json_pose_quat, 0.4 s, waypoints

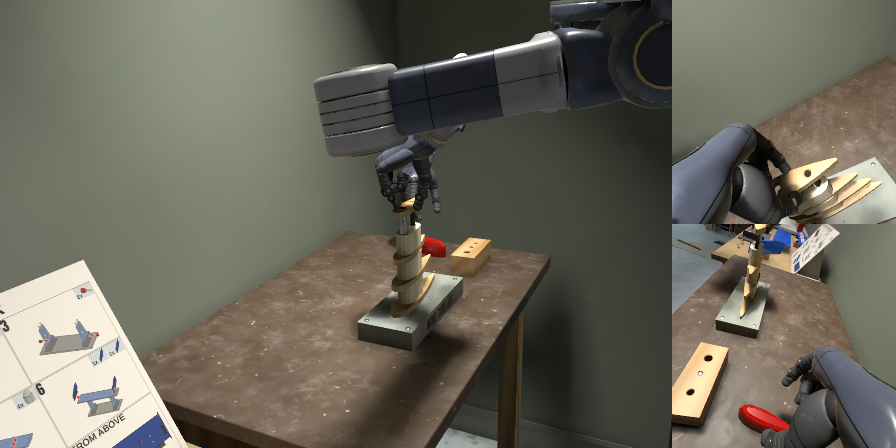R 377 -443 101, -26 16 -95, 53 85 0, 36, tips 15 12 124, 15 82 126, 7 43 74, -10 41 66, -21 39 60. L 379 -97 220, -3 -15 -99, -98 21 0, 11, tips 15 -27 124, 16 -63 125, 7 -43 69, -9 -40 61, -20 -38 55. Base. Camera 242 918 509, 24 -92 -30, -97 -23 -6
{"right": {"position": [0.377, -0.443, 0.101], "rotation": [0.152, -0.274, -0.949, -0.043], "gripper": 0.036, "thumb": [0.015, 0.012, 0.124], "index": [0.015, 0.082, 0.126], "middle": [0.007, 0.043, 0.074], "ring": [-0.010, 0.041, 0.066], "little": [-0.021, 0.039, 0.060]}, "left": {"position": [0.379, -0.097, 0.220], "rotation": [0.059, 0.628, -0.775, 0.050], "gripper": 0.011, "thumb": [0.015, -0.027, 0.124], "index": [0.016, -0.063, 0.125], "middle": [0.007, -0.043, 0.069], "ring": [-0.009, -0.040, 0.061], "little": [-0.020, -0.038, 0.055]}, "base": [0.000, 0.000, 0.000]}

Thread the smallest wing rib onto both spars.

{"right": {"thumb": [0.015, 0.011, 0.124], "middle": [0.007, 0.043, 0.075], "ring": [-0.010, 0.041, 0.067], "little": [-0.020, 0.039, 0.059]}, "left": {"position": [0.379, -0.097, 0.210], "rotation": [0.056, 0.641, -0.764, 0.046], "gripper": 0.000, "thumb": [0.016, -0.043, 0.119], "index": [0.018, -0.047, 0.120], "ring": [-0.010, -0.040, 0.061]}}
